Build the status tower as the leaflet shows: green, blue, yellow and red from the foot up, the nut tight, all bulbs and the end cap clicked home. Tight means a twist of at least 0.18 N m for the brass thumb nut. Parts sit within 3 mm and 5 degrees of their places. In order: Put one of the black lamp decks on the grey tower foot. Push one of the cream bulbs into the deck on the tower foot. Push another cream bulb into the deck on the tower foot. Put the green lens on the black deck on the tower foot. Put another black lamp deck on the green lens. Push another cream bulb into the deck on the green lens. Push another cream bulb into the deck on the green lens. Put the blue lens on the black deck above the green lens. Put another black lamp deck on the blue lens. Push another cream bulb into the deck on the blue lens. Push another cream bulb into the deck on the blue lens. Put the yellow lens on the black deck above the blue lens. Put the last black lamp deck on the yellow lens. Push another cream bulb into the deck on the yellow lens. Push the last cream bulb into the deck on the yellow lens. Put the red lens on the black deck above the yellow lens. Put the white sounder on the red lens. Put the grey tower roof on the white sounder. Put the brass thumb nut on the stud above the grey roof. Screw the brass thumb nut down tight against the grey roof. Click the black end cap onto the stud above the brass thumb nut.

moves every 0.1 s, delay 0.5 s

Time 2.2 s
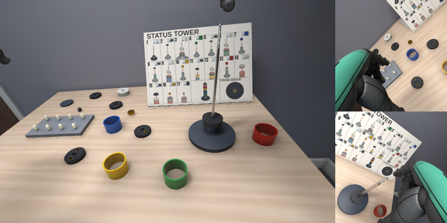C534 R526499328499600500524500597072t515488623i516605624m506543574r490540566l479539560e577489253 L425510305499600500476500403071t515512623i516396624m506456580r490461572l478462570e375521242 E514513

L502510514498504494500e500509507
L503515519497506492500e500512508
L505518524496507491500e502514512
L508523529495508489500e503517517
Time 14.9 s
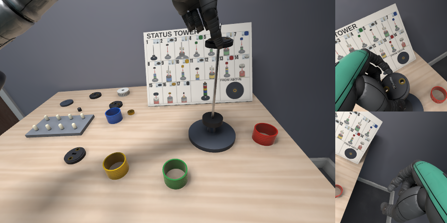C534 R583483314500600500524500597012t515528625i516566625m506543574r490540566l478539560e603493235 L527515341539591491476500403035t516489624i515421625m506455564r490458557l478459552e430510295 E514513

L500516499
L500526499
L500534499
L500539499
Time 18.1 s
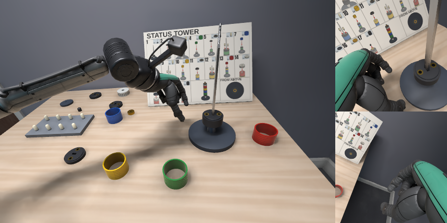C534 R583483314500600500524500597012t515528625i516566625m506543574r490540566l478539560e603493235 L504558342538592491476501403035t515487625i515417626m506456574r490459566l479461559e405531288 E514513

L445486491500500503500t500500499i500503499
L449487492500500503500t500496499i500507499m500500499r500500499
L460490493500500503500t500498500i500501500m500501500r500500501
L473493495500500502500m500500501
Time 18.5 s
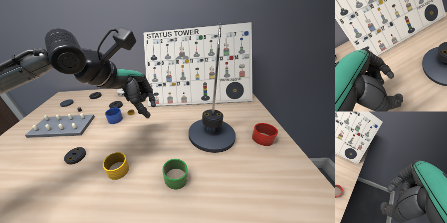C534 R583483314500600500524500597012t515528625i516566625m506543574r490540566l478539560e603493235 L481553338534594493477501403018t515477625i515431626m506456574r490459566l479461559e390531276 E514513

L487496498m500500501r500500501
L495498500
hold
hold
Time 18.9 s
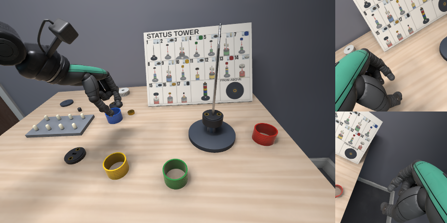C534 R583483314500600500524500597012t515528625i516566625m506543574r490540566l478539560e603493235 L460548335530595493477501403012t515473624i515436625m506456574r490459565l479461559e381531262 E514513

hold
L501499499
R499493498e499499503 L500494499e500495499
R499485497501499500500e498496507 L500485498501500500500e500488498
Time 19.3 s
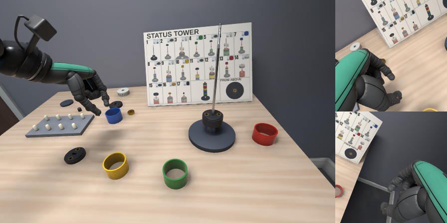C534 R583483314500600500524500597012t515528625i516566625m506543574r490540566l478539560e603493235 L455547334529596493477500403012t515473625i515434626m506457575r490459566l479461559e378531257 E514513

R499476496e496490509 L499476498e501481497
R499472496e494485508 L500472497501500500500e501477498
R499468497e490479507 L500469499e502475499
R500473499500501499500e491480505 L500473499e502476499
R500476501e492481503 L500476500e502479499
R500479501500500500500e494481501 L500479501e502479498
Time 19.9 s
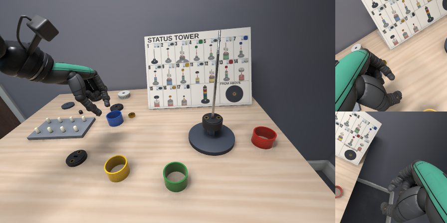C533 R583483315500600501523499597012t515528625i516566625m506543574r490540566l478539560e603496237 L456546335529596494476501403012t515473625i515434626m506457575r490459566l479461559e379532258 E514513

R500477501e493480501 L500478500e503479499
R500478500e493480501 L500478500e503479498
R500478501e492480501 L500479500e503480499
R500481502e493483501 L500481501e504483500
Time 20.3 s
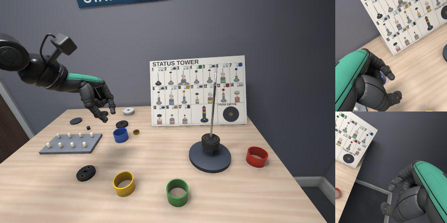C529 R585485320500600501524499597012t515528625i516566625m506543574r490540566l478539560e602503247 L458549342529596494476501403012t515473625i515434626m506457575r490459566l479461559e381537266 E514513

R501484503e492484503 L500483501e504485500
R501486503499500500500e493488503 L501486501499500501500e505488500
R501493502e494494505 L501493501e505493501
R501498502e496500505 L501498501e503500500
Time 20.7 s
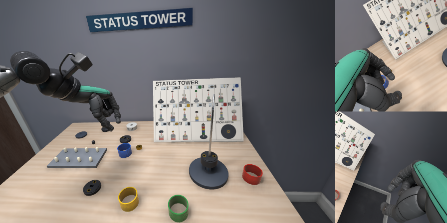C526 R587490327500600501524499597012t515528625i516566625m506543574r490540566l478539560e600508253 L460553349529596494475501403012t515473625i515434626m506457575r490459566l479461559e384542272 E514513

L500502500
hold
hold
hold
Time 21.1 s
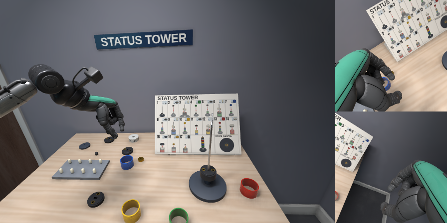C523 R588494333500600500524500597012t515528625i516566625m506543574r490540566l478539560e598512259 L461558354528596493475500403012t515473625i515434626m506457575r490459566l479461559e387547277 E514513

hold
B502505502
B505514505
B509526509
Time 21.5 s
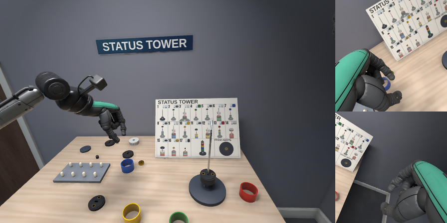C523 R589497334500600500524500597012t515528625i516566625m506543574r490540566l478539560e598515261 L461560355528596493475500403012t515473625i515434626m506457575r490459566l479461559e388549278 E514513

B513536513
B517546517
B520554519
B521561521
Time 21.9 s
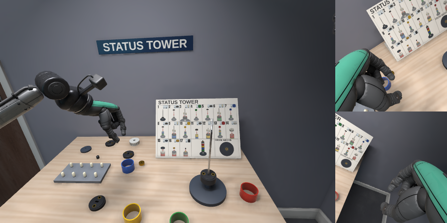C523 R589496334500600500524500597012t515528625i516566625m506543574r490540566l478539560e597515261 L461559355528596493475500403012t515473625i515434626m506457575r490459566l479461559e388549279 E514513

R498499500 B523565523
B524567524
B524567524
B523566524
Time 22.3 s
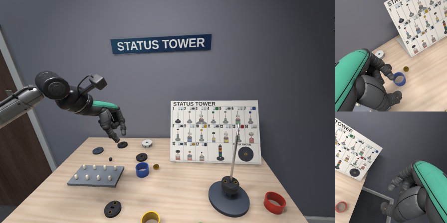C523 R589496334500600500524500597012t515528625i516566625m506543574r490540566l478539560e600514259 L461559355528596493475500403012t515473625i515434626m506457575r490459566l479461559e391549278 E514513

B522562523
B520556520
B517548517
B513538514
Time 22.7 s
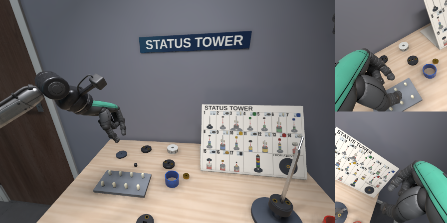C523 R589496334500600500524500597012t515528625i516566625m506543574r490540566l478539560e601514258 L461560355528596493475500403012t515473625i515434626m506457575r490459566l479461559e392549277 E514513

B510527510
B506516506
hold
hold
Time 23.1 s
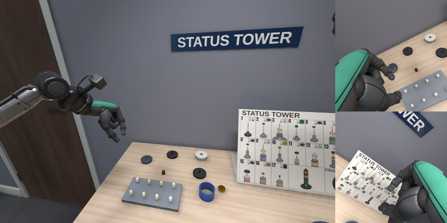C523 R589496334500600500524500597012t515528625i516566625m506543574r490540566l478539560e601514258 L461560355528596493475500403012t515473625i515434626m506457575r490459566l479461559e391549277 E514513

hold
hold
hold
E499501
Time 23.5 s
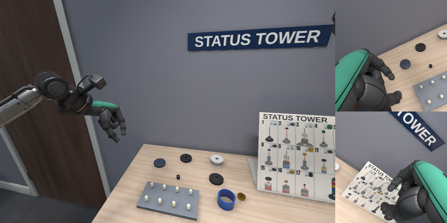C523 R589496334501600500524500597012t515528625i516566625m506543574r490540566l478539560e599514260 L461560355529596493475500403012t515473625i515434626m506457575r490459566l479461559e389549278 E514513

E483510
E455526
E420546
E395561
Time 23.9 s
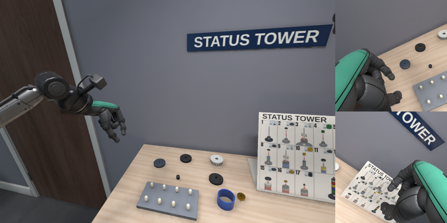C523 R589496334500600500524500597012t515528625i516566625m506543574r490540566l478539560e597514261 L461559355528596493475500403012t515473625i515434626m506457575r490459566l479461559e388549278 E514513

E388566
E404557
E436538
hold
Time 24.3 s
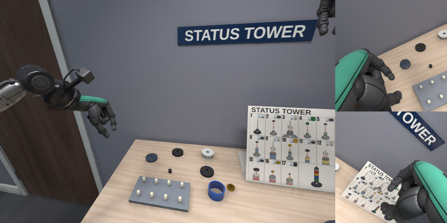C526 R579495341500600500516500599012t515528625i516566625m506543574r490540566l478539560e594513269 L451558352529596496484500401012t515473625i515434626m506457575r490459566l479461559e384547269 E510516

hold
hold
hold
hold
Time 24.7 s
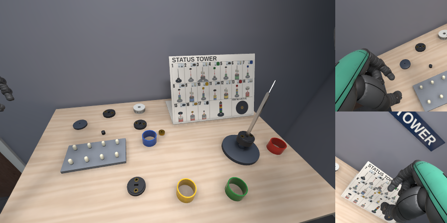C540 R526490365500600500475500597012t515528625i516566625m506543574r490540566l478539560e569508305 L404553322528596508525500403012t515473625i515434626m506457575r490459566l479461559e377542220 E485530

hold
R497507498e505504501 L500493500
R492515495500501501500e512508501 L500484500
R485528491499501502500e518514502 L500472500
R479539488499502503500e523517502 L501466500
R475546486499502504500e521521502 L501468500
